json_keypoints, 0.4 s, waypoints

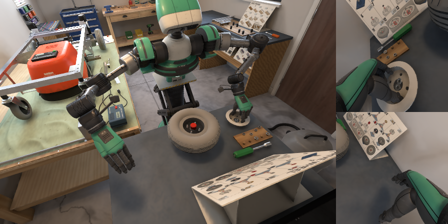R 583 -436 194, 0 0 -100, 89 46 0, 95, tips 15 -8 124, 21 102 126, 4 102 125, -12 103 122, -27 100 104. L 472 195 24, 2 0 -100, -100 -2 -2, 45, tips 16 -4 127, 16 -84 129, 7 -44 75, -10 -40 66, -22 -39 60. Base. Camera 939 -349 690, -70 20 -69, 34 94 -7
{"right": {"points": [583.1, -436.1, 313.6, 532.3, -462.5, 193.4, 634.5, -409.3, 193.7], "thumb": [15.1, -8.4, 123.9], "index": [20.8, 101.8, 125.5], "middle": [4.1, 101.8, 125.2], "ring": [-12.3, 102.7, 121.6], "little": [-27.4, 100.5, 104.4]}, "left": {"points": [468.7, 195.1, 144.5, 439.4, 194.2, 23.7, 504.0, 195.4, 25.3], "thumb": [16.4, -3.9, 126.9], "index": [15.8, -83.5, 128.5], "middle": [6.5, -43.6, 74.5], "ring": [-9.7, -40.4, 66.2], "little": [-21.5, -39.2, 59.9]}, "base": [0.0, 0.0, 0.000]}

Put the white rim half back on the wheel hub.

{"right": {"points": [583.2, -435.9, 313.7, 532.3, -462.4, 193.5, 634.6, -409.2, 193.8], "thumb": [14.8, -9.4, 124.2], "index": [20.9, 102.4, 124.9], "middle": [4.1, 101.6, 125.2], "little": [-27.8, 101.9, 103.6]}, "left": {"points": [468.8, 195.4, 141.8, 411.8, 194.0, 21.3, 527.8, 196.3, 22.3], "thumb": [20.1, 41.2, 107.0], "index": [16.8, -134.5, 105.5], "ring": [-9.7, -40.4, 66.3], "little": [-21.3, -39.2, 60.0]}}
